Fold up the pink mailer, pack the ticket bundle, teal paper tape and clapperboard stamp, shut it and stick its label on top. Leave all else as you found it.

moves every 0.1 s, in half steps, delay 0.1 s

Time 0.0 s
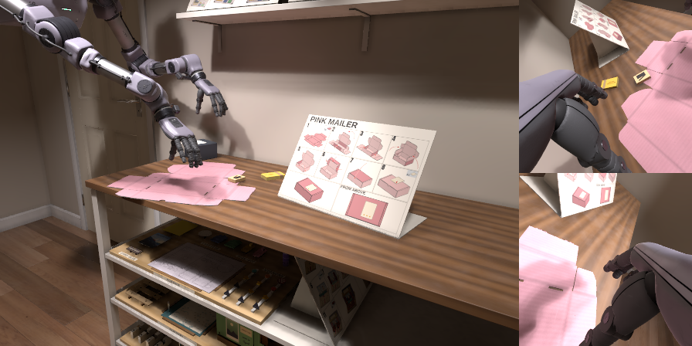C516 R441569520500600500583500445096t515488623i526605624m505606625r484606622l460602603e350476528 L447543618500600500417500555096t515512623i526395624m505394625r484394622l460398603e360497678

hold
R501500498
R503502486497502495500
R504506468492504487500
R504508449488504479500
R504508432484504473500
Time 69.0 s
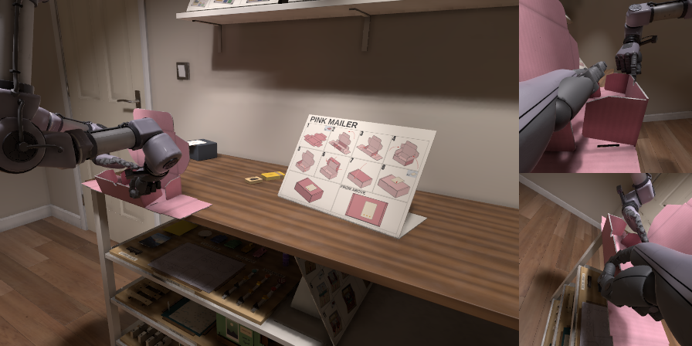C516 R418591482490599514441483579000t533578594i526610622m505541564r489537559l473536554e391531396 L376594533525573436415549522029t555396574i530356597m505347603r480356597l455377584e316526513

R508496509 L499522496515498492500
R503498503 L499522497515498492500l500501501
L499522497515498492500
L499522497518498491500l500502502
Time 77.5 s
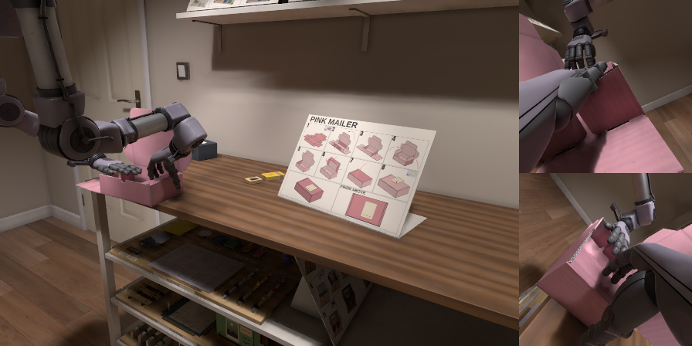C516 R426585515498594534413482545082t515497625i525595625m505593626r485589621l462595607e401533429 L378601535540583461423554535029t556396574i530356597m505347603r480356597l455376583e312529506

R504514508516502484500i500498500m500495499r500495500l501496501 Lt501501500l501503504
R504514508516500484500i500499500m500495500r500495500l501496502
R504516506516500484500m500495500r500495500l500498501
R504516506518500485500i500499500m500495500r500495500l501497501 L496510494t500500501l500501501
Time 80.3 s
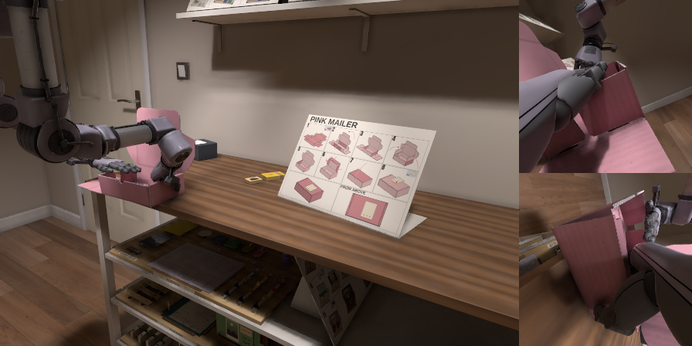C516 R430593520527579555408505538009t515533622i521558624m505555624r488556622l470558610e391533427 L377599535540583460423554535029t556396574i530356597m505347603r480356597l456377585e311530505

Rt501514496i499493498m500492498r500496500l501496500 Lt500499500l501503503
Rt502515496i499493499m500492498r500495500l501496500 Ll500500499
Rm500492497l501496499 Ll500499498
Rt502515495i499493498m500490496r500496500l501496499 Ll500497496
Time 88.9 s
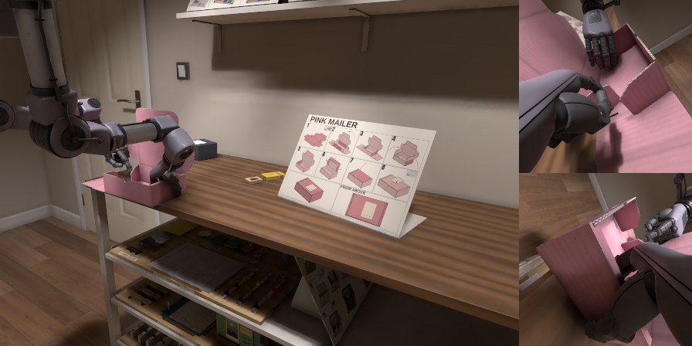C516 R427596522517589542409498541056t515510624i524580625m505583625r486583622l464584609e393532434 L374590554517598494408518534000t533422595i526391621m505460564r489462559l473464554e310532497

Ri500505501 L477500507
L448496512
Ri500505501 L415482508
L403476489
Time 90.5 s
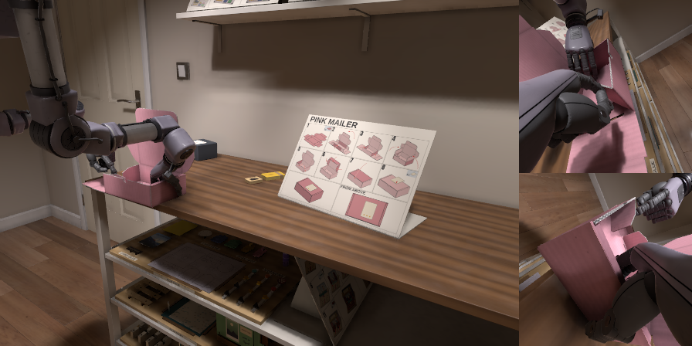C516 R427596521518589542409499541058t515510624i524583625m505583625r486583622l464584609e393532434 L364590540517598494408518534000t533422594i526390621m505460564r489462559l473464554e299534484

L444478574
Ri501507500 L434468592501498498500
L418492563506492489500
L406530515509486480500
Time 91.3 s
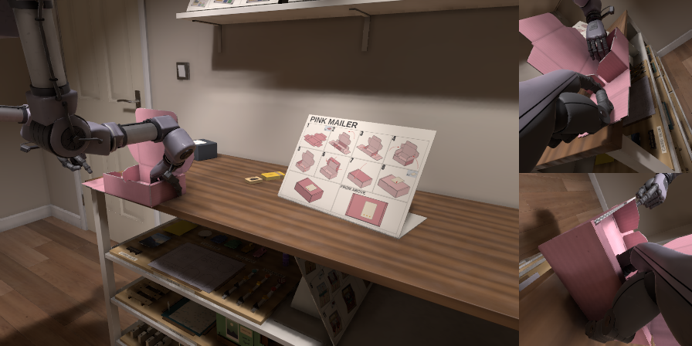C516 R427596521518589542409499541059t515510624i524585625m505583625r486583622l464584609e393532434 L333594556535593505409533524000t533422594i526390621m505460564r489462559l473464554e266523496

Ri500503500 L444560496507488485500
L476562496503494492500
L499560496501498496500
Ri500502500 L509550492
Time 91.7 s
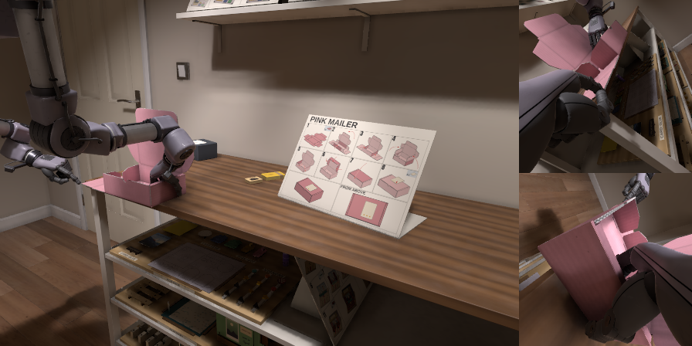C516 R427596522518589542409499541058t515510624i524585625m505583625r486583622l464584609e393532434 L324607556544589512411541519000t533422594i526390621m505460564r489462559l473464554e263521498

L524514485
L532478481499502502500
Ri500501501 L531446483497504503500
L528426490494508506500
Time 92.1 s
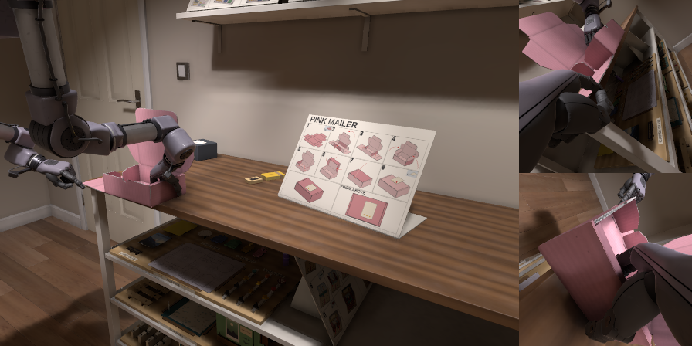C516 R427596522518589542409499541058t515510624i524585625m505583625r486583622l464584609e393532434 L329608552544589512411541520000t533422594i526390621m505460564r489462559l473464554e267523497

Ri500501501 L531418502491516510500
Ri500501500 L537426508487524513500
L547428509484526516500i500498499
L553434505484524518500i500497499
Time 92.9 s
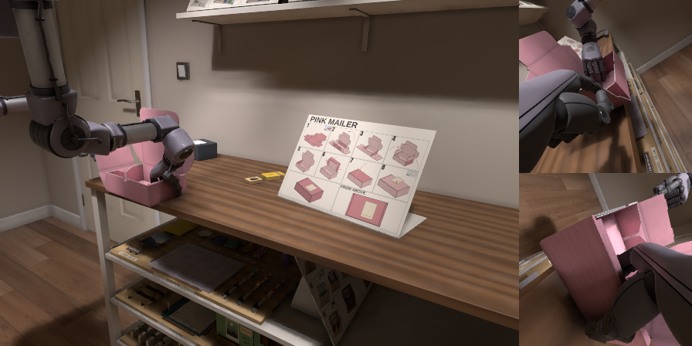C516 R427596522518589542409499542058t515510624i524583625m505583625r486583622l464584609e393532434 L347579552525596490412527540000t533422594i526390622m505460564r489462559l473464554e275526500

L561474461501502504500i500498499
L560482465i500497498
L556490470498506499500
Ri500500501 L550496477500510500500i500498499
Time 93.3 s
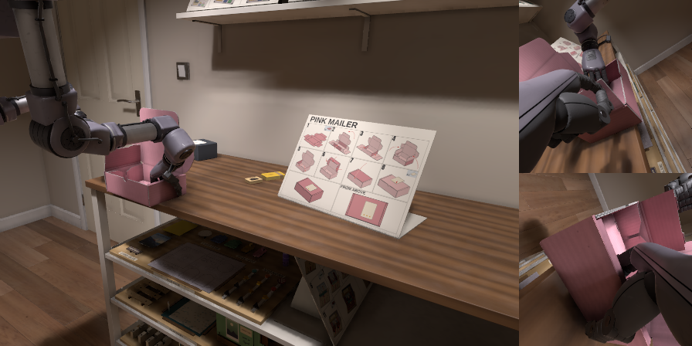C516 R427596522518589542409499542058t515510624i524584625m505583625r486583622l464584609e393532434 L360573545522597490413524542000t533422594i527389621m505460564r489462559l473464554e288531494

L542504482500508500500
L538512481
L533520482
L530526485
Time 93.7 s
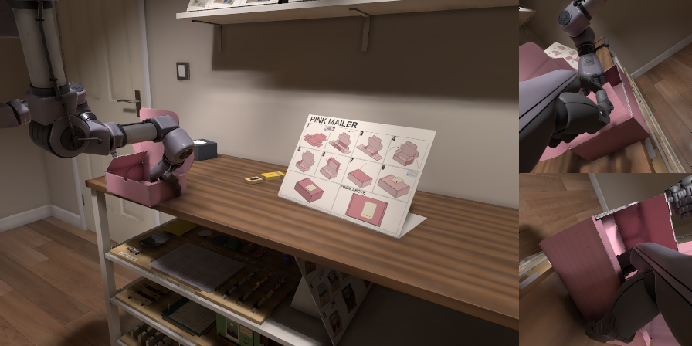C516 R427596522518589542409498541058t515510624i524583626m505583625r486583622l464584609e393532434 L370575541522597489415525546000t533422594i526390621m505460564r489462559l473464554e303533490

L524532485
L519532487
L509520490
hold
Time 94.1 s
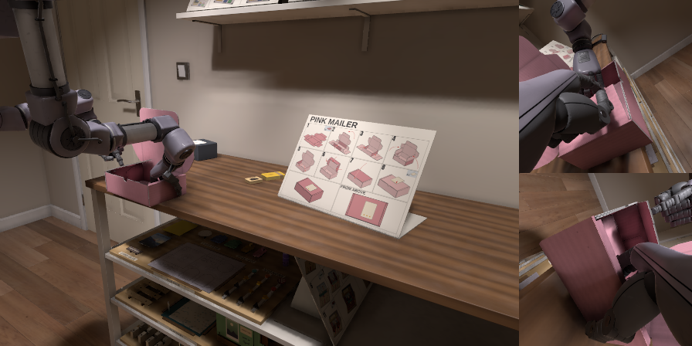C516 R427596522518589542409498541058t515510624i524583626m505583625r486583622l464584609e393532434 L374580539522597489415525546000t533422594i527388621m505460564r489462559l473464554e307533488

hold
Li500500501
Ri500500499 Li500502501
Lt500502503m500500501
Lt498517517i500503501m500502514r500502506l500501502
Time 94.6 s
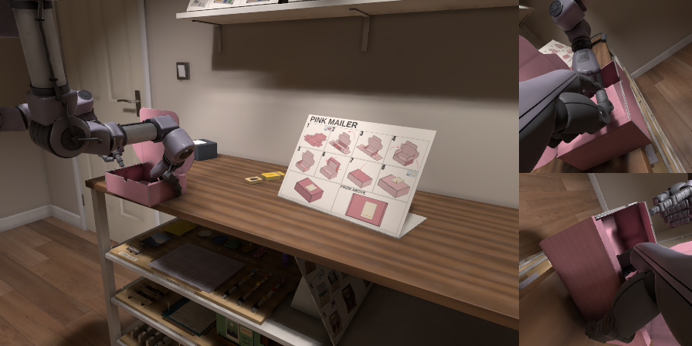C516 R427596522518589542409498541058t515510624i524583625m505583625r486583622l464584609e393532434 L374580539522597489415525546000t533422595i527389621m505460564r489462559l473464554e308533487

Lt493543529i499505503m500487543r501500531l502506515
Lt489568527m500453557r499475557l499491543
Ri500500501 Lt485572512i499506503m500442543r496439555l492455552
Lt488549501i500504502m500453518r495438531l487434532
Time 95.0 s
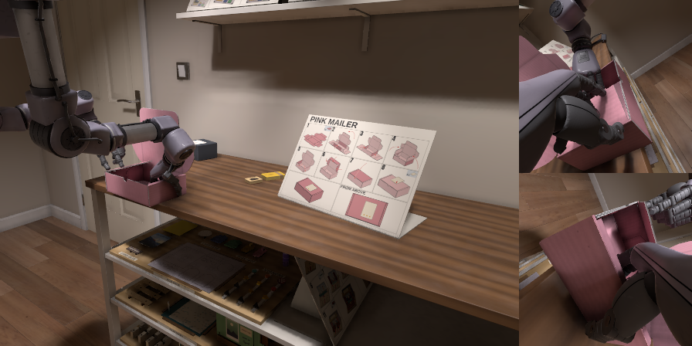C516 R427596522518589542409499541058t515510624i524583625m505583625r486583622l464584609e393532434 L374580539522597489415525546064t522486627i526391623m505423623r488440616l472455599e308533487

Ri500499501 Lt493525496m500477502l488444505
Lt497509497m500482499r498483498l495476495
Lm500483499r499490498l498493497
Lm500485499l499496498
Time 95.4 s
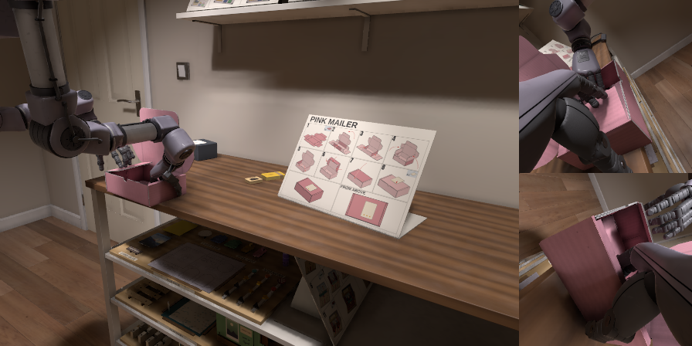C516 R427596522518589542409498541058t515510624i524583625m505583625r486583622l464584609e393532434 L374580539522597489415525546096t515511623i526395625m505396625r484399622l461402605e308533487

Lt500501500l499497499
Lr500499500l500498499
Lm500501500
L504502501502502501500t500493502i500502501m500508501r500503500l500501501
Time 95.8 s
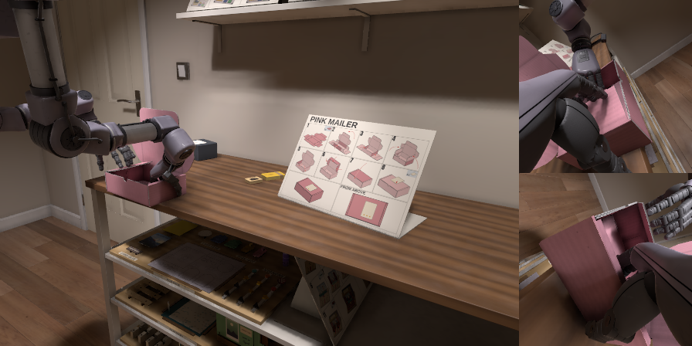C516 R427596522518589542409498541058t515510624i524583625m505583625r486583622l464584609e393532434 L374580539522597489415525546096t515512623i526395625m505385624r484394621l461400604e308533487

L517502518509512499500t500495501i499505501m500513501r500505500l501503501
L531504533518520497500t500496501r500505500l501504502
L531506527522514497500t500496500i499505500r500505500l500501500
L520508509520504496500t500495500i500505500m500506500r500505500l500499500
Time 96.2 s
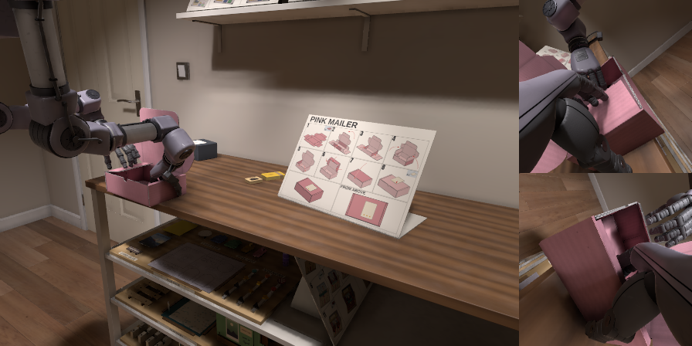C516 R427596522518589542409498541058t515510624i524583625m505583625r486583622l464584609e393532434 L379581544523597495420522556094t515507624i525399625m505397625r484399622l461403606e313533491

L513510500521500494500t500495500i500505500m500506500r500505500l500500501
L512510502523500493500t500496500i499506500m500506500r500505500l500499500
L511512499523500495500t500495500i499506500m500506500r500505500l500501501
L510512501521500494500t500495500i499506500m500506500r501506500
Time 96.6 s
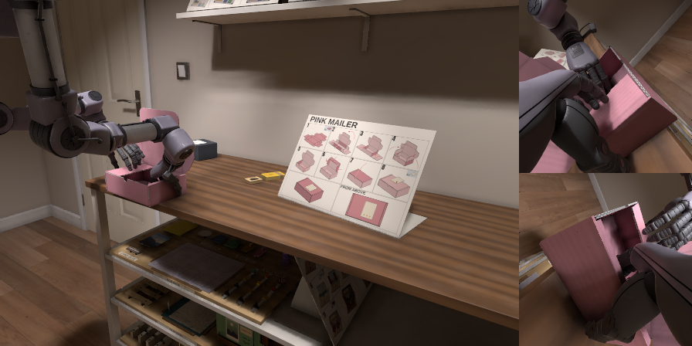C516 R427596522518589542409498541058t515510624i524583625m505583625r486583622l464584609e393532434 L382583545527596510421516559081t515501624i525404625m505404625r485405621l461402605e316533487

L510512501521500494500t500495500i499507500m500506500r501506500l501503501
L508512503521500494500t500495500i499507500m500505500r500505500l501504502
L508512503521500492500t500495500i499507500m500505500r500505500l501505502
L508512503521502492500t500496500i499507501m500505501r500505500l501505502
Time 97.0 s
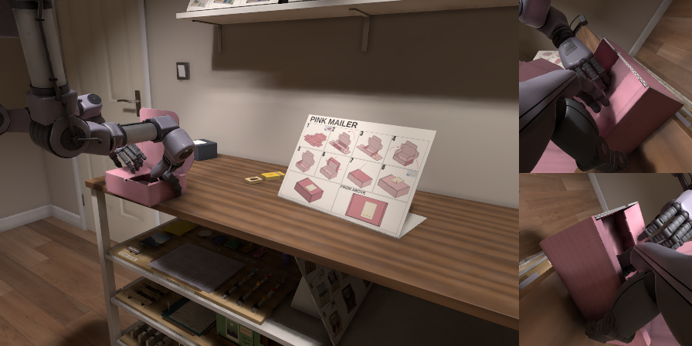C516 R427596522518589542409498541058t515510624i524583625m505583625r486583622l464584609e393532434 L385585547532592524422511562068t515495624i524411625m505411625r486412621l462408608e317533482

L508514503523502495500t500496500i499507501m500505501r500505500
L507512504523502493500t500496500m500505500r500505500l501504501
L504512506521502492500t499496500i500499500m500505500r500505500l501505500
L504514506521502492500t499496500i500498500m500505500r500505500
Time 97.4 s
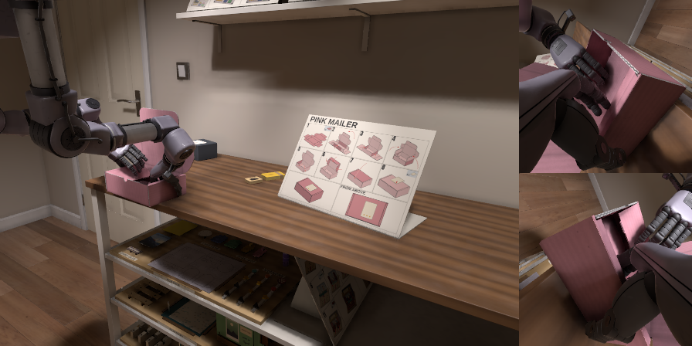C516 R427596522518589542409498541058t515510624i524583625m505583625r486583622l464584609e393532434 L387587548537585538423505564058t516490624i524416626m505418625r486419621l464414610e317533477

L504514506521502492500t500496500i500499500m500505500r500505500l501503500
L503514505521504492500t500496500i500499500m500505500r500505500l501504500
L502514507521504492500t500496500m500506500r500505500l501505500
L501512509519504494500t500496500m500506500r500505500
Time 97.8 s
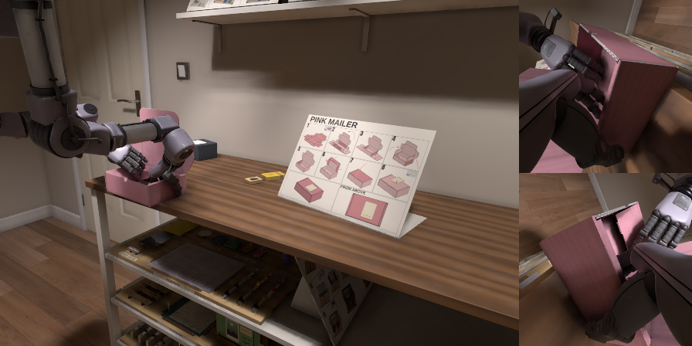C516 R427596522518589542409498541058t515510624i524583625m505583625r486583622l464584609e393532434 L388589550544574551425499567051t515484624i524411625m505425626r487426621l465420610e315533474

L498512506512502496500t500496500m500506500r500505500l501504500
L495512503504500499500t500496500m500500499r500505500l501504500
L496510499499500504500t500496500r500505500l501504500
Ri500499500 L499508497495500509500t500496500r500505500l501504500
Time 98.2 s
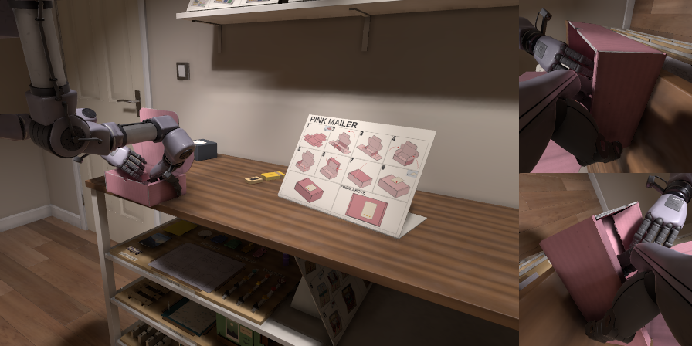C516 R427596522518589542409498541058t515510624i524583625m505583625r486583622l464584609e393532434 L388591552546570554426496567046t515480624i524412626m505426625r487431621l466425610e314533474

L499508496494498511500t500496500r500505500l501504500
L497506495496498513500t500496500m500500501r500505500l501504500
L498508493496500513500t500496500r500505500l501505500
L497506495494500511500t500496500r500505500l501505500
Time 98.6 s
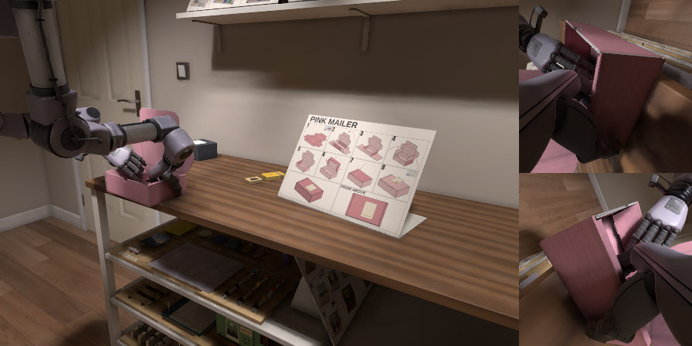C516 R427596522518589542409498541058t515510624i524583625m505583625r486583622l464584609e393532434 L388592551540576552426493567043t515476625i524412626m505424626r488437621l467430610e317533474

Lt500496500r500505500l501505500
L499504497t500495499i500503500m500503499r499486500l498492500
L499504497t501493498i500504500m500503499
Lt501490498i500506500m500505499r499488500l498493500
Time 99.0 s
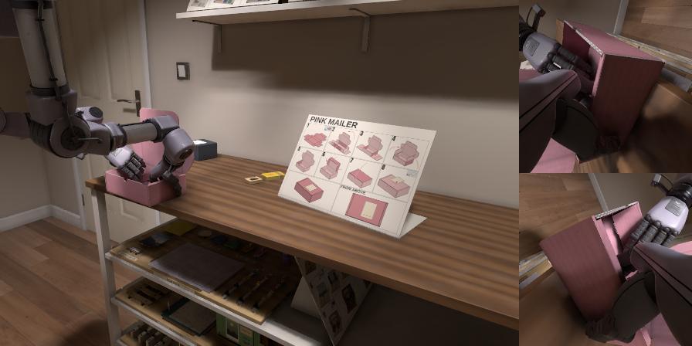C516 R427596522518589542409498541057t515510624i524583625m505583625r486583622l464584609e393532434 L388593551537578550426492567039t514473625i524413626m505425626r487433622l467429610e319533475

Lt501490498
Lt502489497i500505500m500505499r500501500
Lt502487497i500505500m500505499r500502499l500501500
Lt502486497m500505499r500503499
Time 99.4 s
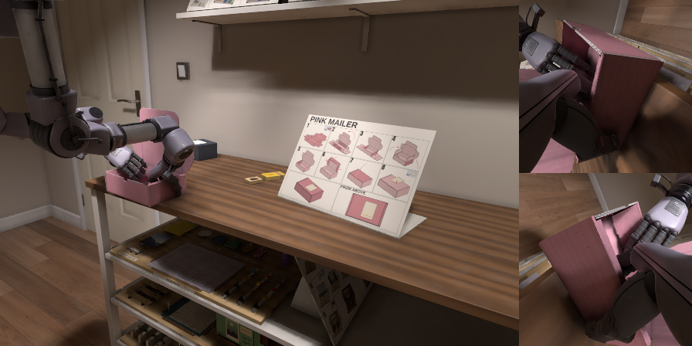C516 R427596522518589542409498541057t515510624i524582625m505583625r486583622l464584609e393532434 L387593551537578550426492567034t514471624i524417626m505427625r487426622l466425610e319533475

Lt502485496i500504500m500505499l500501500
Lt502484495i500505499m500506498l500502500
L502500494500500500500t502483495r500501500
Lt503483495i500505500m500506499r500501500
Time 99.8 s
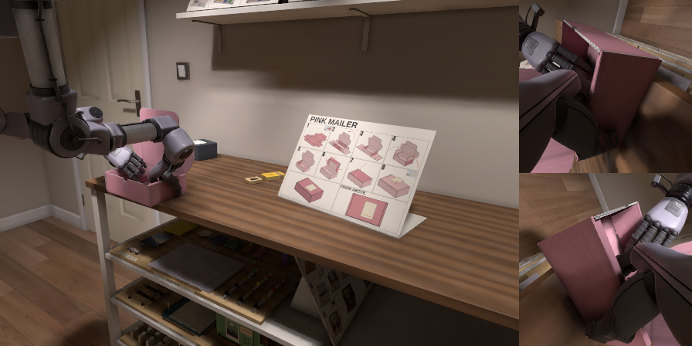C516 R427596522518589542409498541057t515510624i524581625m505583625r486583622l464584609e393532434 L387593551537578551426491567027t514468624i523422625m505430625r487428621l466427610e319533475

Lt503483494i500504500m500506499l500501500
Rt500502500i500502501 Lt502482494i500505500m500506499r500501500l500502500
Ri500503501 Lt502480493i500505499m500506498r500502500
Lt502479492m500506498l500502500
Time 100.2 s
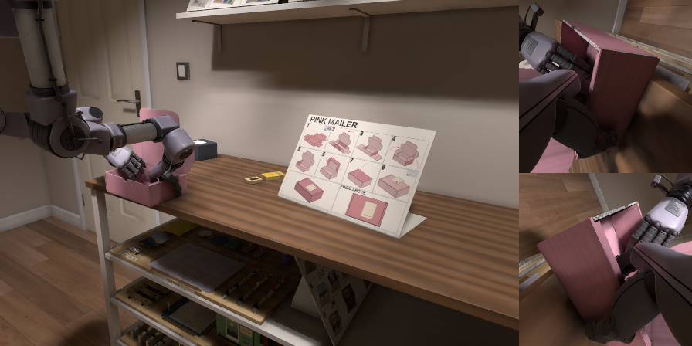C516 R426596522517589542409499541058t515509624i524580625m505583625r486583622l464584609e393532434 L387593551536578551426491567021t515465623i523426625m505433625r487430621l467429610e319533475

Rt500503500i500504501 Lt503478492i500505499m500507498r500502500l500502500
Lt503477491r500502500
Ri500505500 Lt503476491i500505499r500502500
Rt500503500 Lt503475490i500506499m500508498r500502500
Rt500504500i501506500 Lt503474489i500506499r500502500
Li500507499m500509497r500502500
Lt504473488i500507499r500501500
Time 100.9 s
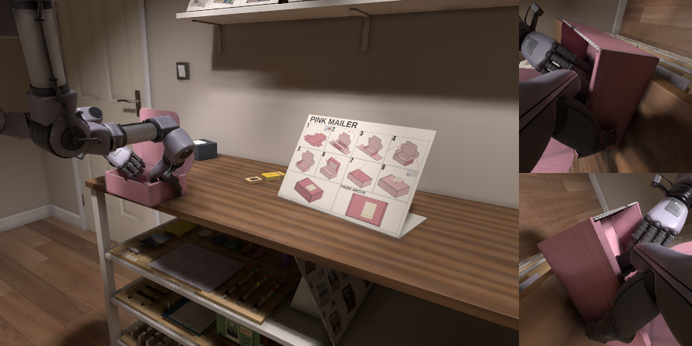C516 R427596522517589542409499541057t515510624i524581625m505583625r486583622l464584609e393532434 L387593551536578551426491567020t514465624i523427625m505433625r487434621l467431610e319533475

Ri501506500 Lt504472488i500508499r500499500
Lt504471487r500498500
Ri501507500
Lm500510497r500501500
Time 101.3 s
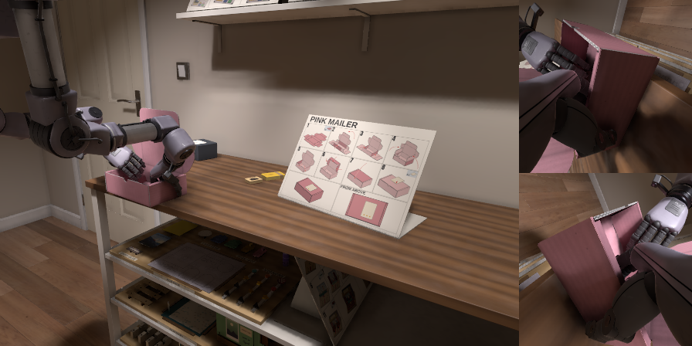C516 R427596521518589542409499541057t515510625i524582625m505583625r486583622l464584609e393532434 L387593551537578551426491567019t514465624i523427625m505433625r487434621l467431610e319533475

Lr500503500
Rt499503499
Ri501507500 L504502495497500497500i500507498r500499500
L503500497494500494500i500507498r500496501
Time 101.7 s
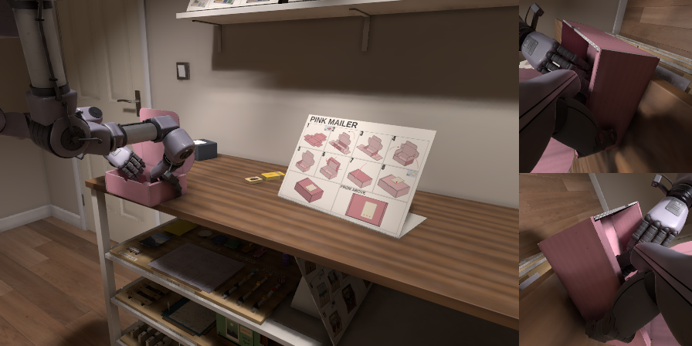C516 R427596521518589542409499541057t515511624i524582625m505583625r486583622l464584609e393532434 L387593551537578551426491567019t514465624i523427625m505433625r488435621l467431610e319533475

L501500498490500491500
L501500498489500488500i500507499m500510496r500499500
L501498498489500488500i500507499r500502499
Rt500502501i501507501 L501498498489500488500t504473488i500507499
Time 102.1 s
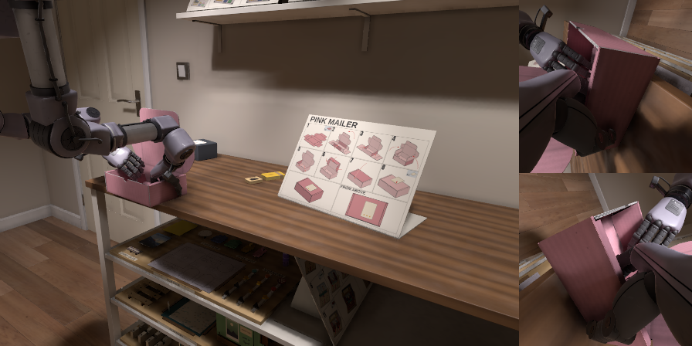C516 R427596521518589542409499541057t515511624i524582625m505583625r486583622l464584609e393532434 L386593551542578546426500567017t514463623i523428625m505433626r487432622l467431610e314533479

L501498498489500488500i500507499r500502499
L500498500489500488500i500507499r500501500
Ri501508500 L500496500489500488500t505475488i500507498m500512495
L498496499489500488500i500507498
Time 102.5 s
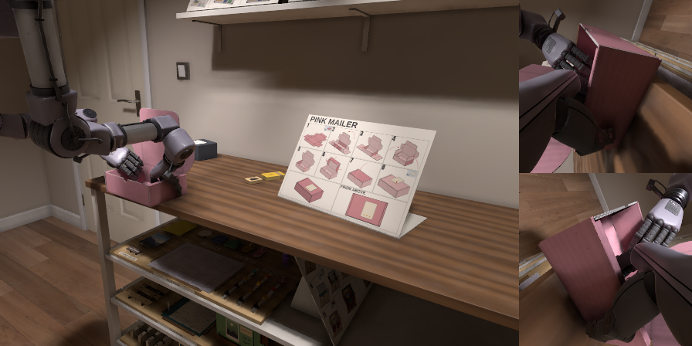C516 R427596521518589542409499541056t515511625i524582626m505583625r486583622l464584609e393532434 L386593552547578541426509567016t513462623i523428625m505432626r488434621l467431610e311534482

L500496500492500491500t505476489i500506499r500499500
Li500506499
Li500506499r500501500
hold
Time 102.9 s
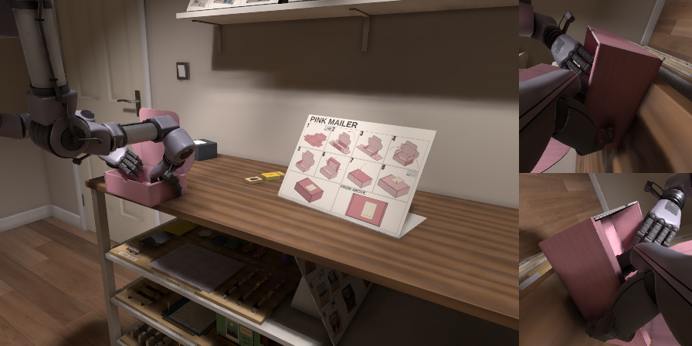C516 R427596521518589542409499541057t515511624i524583626m505583625r486583622l464584609e393532434 L385593552551578537427516566015t513461623i523429625m505432626r487434621l467431610e309534484

Rt500501500
Rt500500499
Li500506499m500513495r500499500
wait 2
Rt501500500 L501494498497500495500t505478490i500506499r500502500
L500494500496500492500
L499496502494500492500t506475489i500508498m500516494r500503499l500501500
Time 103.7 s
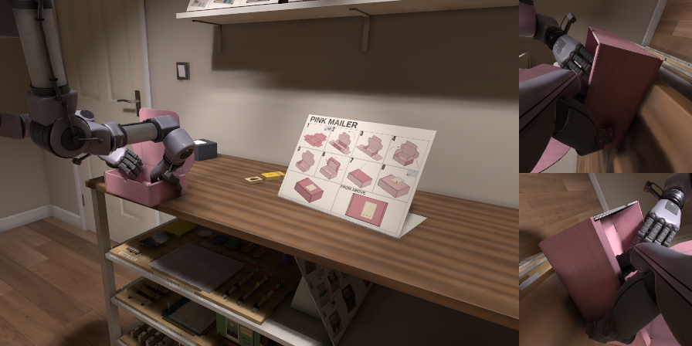C516 R427596521518589542409499541057t515511624i524583626m505583625r486583622l464584609e393532434 L385593552552577536427518566015t514461623i523429625m505432626r487434621l467431610e308534485

Rt500500501 L499496504492500491500i500508498r500504499l501503500
Lt505475489i500507498
Li500506498
Li500506499
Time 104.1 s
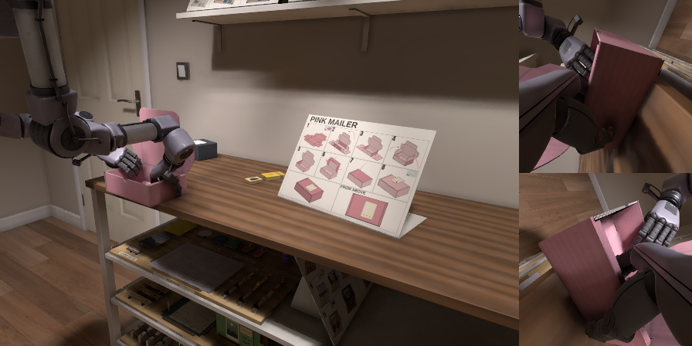C516 R427596521518589542409499541057t515511625i524583626m505583625r486583622l464584609e393532434 L385592552555576533428523566012t514460623i522431624m505434626r488434621l468433610e307533487

Li501505499
hold
hold
L498500499500500500500
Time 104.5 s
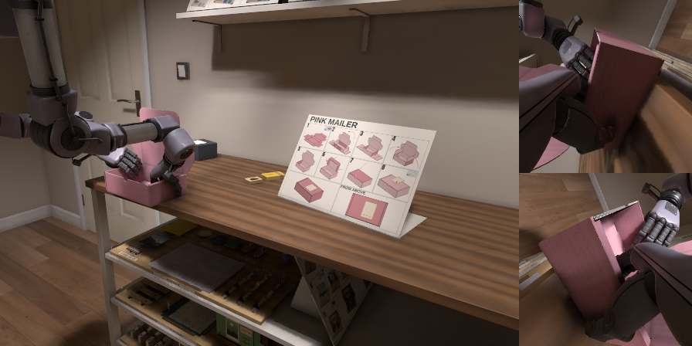C516 R427596521518589542409499541057t515511625i524583626m505583625r486583622l464584609e393532434 L385592552555576533428523566011t514459623i522432624m505434626r488434621l468434610e307533487

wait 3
Ri501506500 Lt504481492i501503499m500512495
Lt501493498i500501500m500505499r500501500
Lt500501500i500499500m500499500r500499500
Ll500499500
Lt500500499i500499500r500499500l500498500
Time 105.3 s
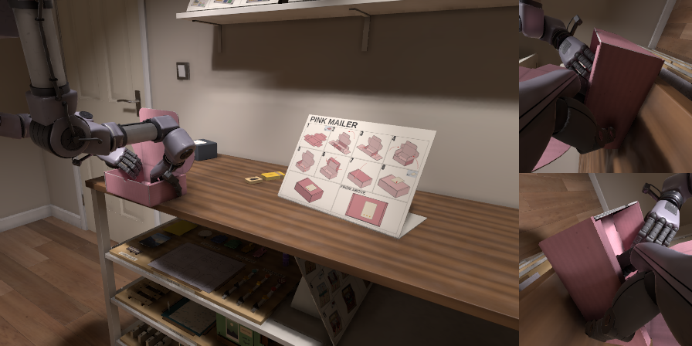C516 R427596521518589542409499541057t515511625i524583625m505583625r486583622l464584609e393532434 L385593552555576533428523566013t514461623i522431624m505433626r488434622l468434610e307533487

Lt500500499i500499500m500499500r500498500
Lt500501500i500497500m500497500r500497500l499497500
Lt500509501i501493501m500494500r499494500l499494500
Lt500517501i501490501m500493499r499493500l499494500
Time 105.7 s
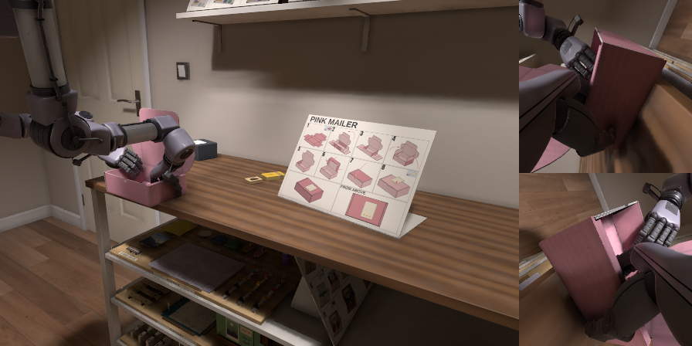C516 R427596521518589542409499541057t515511625i524583625m505583625r486583622l464584609e393532434 L386592552555576533428523566019t514463623i523428624m505430626r487431621l467431610e307533487

Lt501516501i501490501r500496500
Lt501509500i501492500m500497499r500499500
Li500495500r500501500
Li500501500m500501499
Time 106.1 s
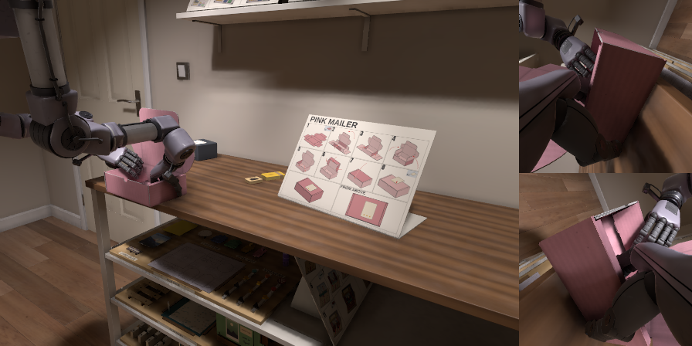C516 R427596521518589542409499541057t515511625i524583625m505583625r486583622l464584609e393532434 L385592552555576533428523566045t515479624i524415625m505422625r487426621l466426610e306533487

Li500504500m500502499
Li500505500m500503500
Ri500505500 Li500504500m500503500
Li500504500m500504500
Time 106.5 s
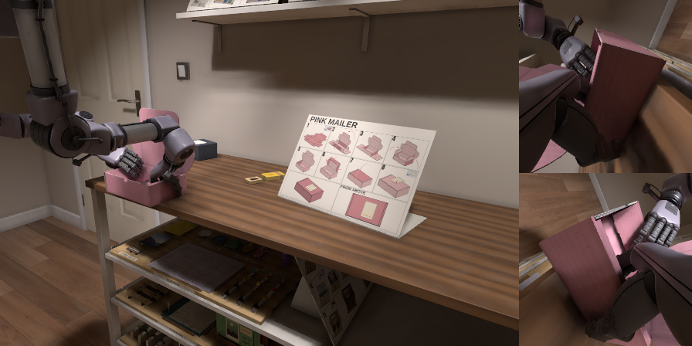C516 R427596521518589542409499541057t515511625i524583625m505583625r486583622l464584609e393532434 L385592552555576533428523566043t515479624i524418625m505423625r487427621l466426610e307533487

hold
Li500503500
Lm500503500
Ri500504500
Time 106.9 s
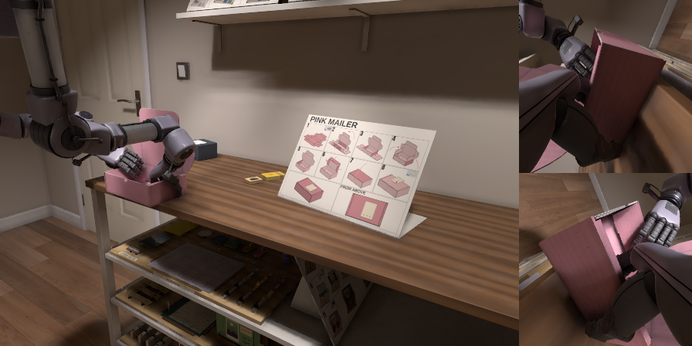C516 R427596521518589542409499541057t515511625i524583625m505583625r486583622l464584609e393532434 L385592552555576533428523566041t515479624i523420625m505425625r487427621l466426610e307533487

Lm500503500
hold
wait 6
Lm500502499
hold
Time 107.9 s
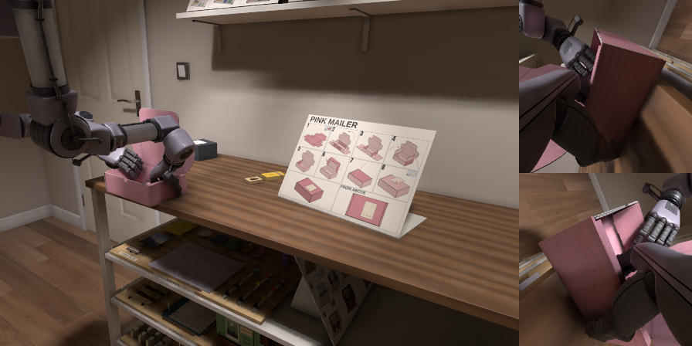C516 R427596521518589542409499541057t515511625i524583625m505583625r486583622l464584609e393532434 L385592552555576533428523566041t515479624i523421625m505426625r487427621l466426610e307533487

Li500501500
Li500500499
Li500500499m500503499
Ri500503501 Li500500499
Li500500501
hold
hold
hold
Ri500504500
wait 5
Ri500504500
hold
hold
hold
hold
Lm500502500
L501500496506500506500
L507500492516500516500
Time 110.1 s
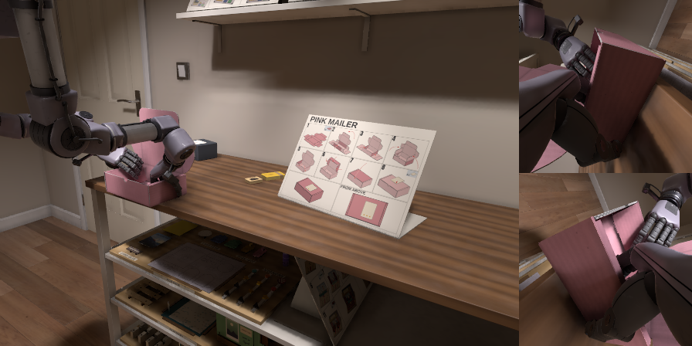C516 R427596521518589542409499541057t515511625i524583625m505583625r486583622l464584609e393532434 L385592552555576533428523566041t515479624i523420626m505426625r487427621l466426610e307533487

L510502489520498521500
L509504490520498523500
L509504492521500526500
L509504492520500523500m500499500
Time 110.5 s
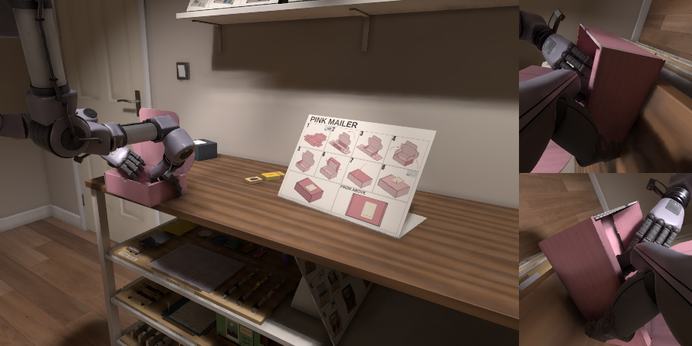C516 R427596521518589542409499541057t515511625i524583625m505583625r486583622l464584609e393532434 L387593551545578544426505567040t515479624i523420626m505427625r487427621l466426610e314533479

L504502493514500515500
Li500500499
hold
hold
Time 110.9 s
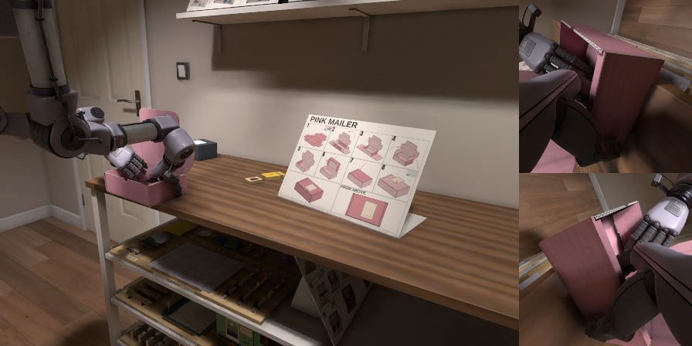C516 R427596521518589542409499541057t515511625i524583625m505583625r486583622l464584609e393532434 L388593550536578551427489567041t515479624i523420626m505427625r487427621l466426610e321532474

Li500501500
hold
hold
L496500499
Li500502500
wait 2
Lt500498500i500500501m500503500r500503500l500502500
Lt500497500m500505500r500505500l501503500
